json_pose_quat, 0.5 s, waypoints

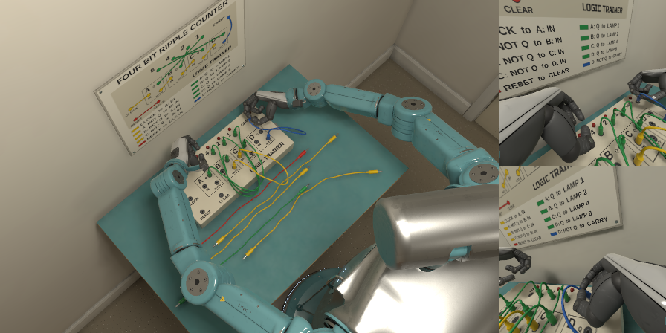R 646 -116 88, 0 85 -53, 100 0 0, 0, tips 17 38 106, 19 53 107, 7 45 63. L 655 64 114, -15 -55 -82, -97 26 0, 4, tips 17 -33 106, 18 -60 108, 6 -44 74. Base. Camera 151 345 1387, 27 -26 -93, -69 -73 0
{"right": {"position": [0.646, -0.116, 0.088], "rotation": [0.343, -0.619, -0.616, -0.345], "gripper": 0.000, "thumb": [0.017, 0.038, 0.106], "index": [0.019, 0.053, 0.107], "middle": [0.007, 0.045, 0.063]}, "left": {"position": [0.655, 0.064, 0.114], "rotation": [0.239, 0.579, -0.758, 0.183], "gripper": 0.004, "thumb": [0.017, -0.033, 0.106], "index": [0.018, -0.060, 0.108], "middle": [0.006, -0.044, 0.074]}, "base": [0.000, 0.000, 0.000]}

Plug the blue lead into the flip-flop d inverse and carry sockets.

{"right": {"position": [0.646, -0.119, 0.076], "rotation": [0.344, -0.619, -0.617, -0.345], "thumb": [0.018, 0.044, 0.103], "index": [0.020, 0.048, 0.104]}, "left": {"position": [0.655, 0.063, 0.114], "rotation": [0.235, 0.581, -0.757, 0.182], "thumb": [0.018, -0.033, 0.106], "index": [0.018, -0.059, 0.107], "middle": [0.006, -0.044, 0.073]}}
